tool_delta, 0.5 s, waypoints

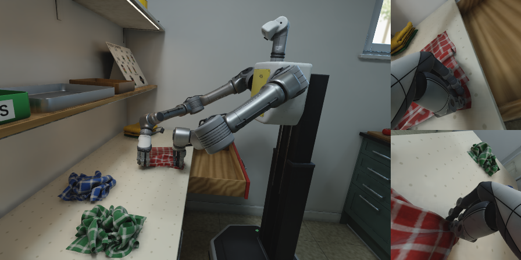R -235 488 1060, -9 100 -1, 10 0 -100, 0, tips 19 51 132, 29 60 136, 6 59 135, -12 53 132. L -49 497 1086, -1 100 2, 16 2 -99, 3, tips 17 -42 133, 25 -61 135, 6 -62 135, -11 -59 132. Base. Camera 1313, 2 26 97, 100 -7 0

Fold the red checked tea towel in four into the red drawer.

R499503501500500500500t503529483i491477489m500488494r500500500 L502505502500500499501t499501500i500501500m500500500r500502499 B500500500
